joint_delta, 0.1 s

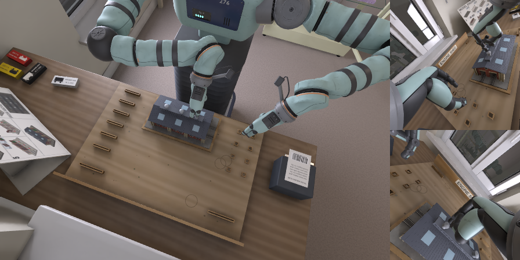R joints 92 24 -73 115 94 -130 151, 427 58 139, 0 0 -100, 100 0 0, 0, tips 18 37 68, 14 42 105, 5 36 62. L joints 45 95 -38 130 103 -48 38, 429 233 158, -12 -23 -97, -87 50 -1, 18, tips 13 -18 104, 13 -61 106, 5 -37 62. Torso joints 185. Base. Camera 747 132 758, -39 -9 -92, -33 94 4

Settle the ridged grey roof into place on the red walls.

R515518505519526496510500t500500499i500499500m500500500 L500499500500499500500501t500500500i499500500m500500500 B500500500
